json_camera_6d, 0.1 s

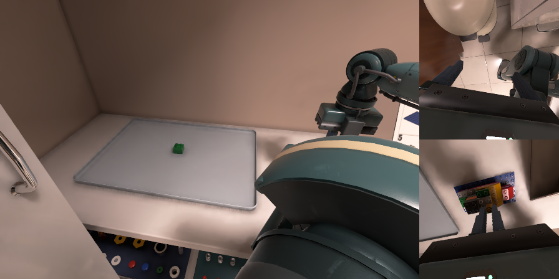R 307 30 492, 0 81 59, 98 13 -18, 13. L -262 689 204, -8 86 50, 53 -38 75, 110. Base. Head -50 36. Camera 1206, 0 -81 -58
{"right": {"position": [0.307, 0.030, 0.492], "rotation": [0.218, -0.571, 0.792, 0.976, 0.127, -0.177], "gripper": 0.013}, "left": {"position": [-0.262, 0.689, 0.204], "rotation": [-0.843, -0.325, 0.429, 0.532, -0.383, 0.755], "gripper": 0.110}, "base": [0.000, 0.000, 0.000], "head": [-0.872, 0.624]}

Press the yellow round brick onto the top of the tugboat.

{"right": {"position": [0.307, 0.030, 0.492], "rotation": [0.218, -0.571, 0.792, 0.976, 0.127, -0.177], "gripper": 0.023}, "left": {"position": [-0.262, 0.689, 0.203], "rotation": [-0.843, -0.325, 0.429, 0.532, -0.383, 0.755], "gripper": 0.110}, "base": [0.000, 0.000, 0.000], "head": [-0.870, 0.624]}
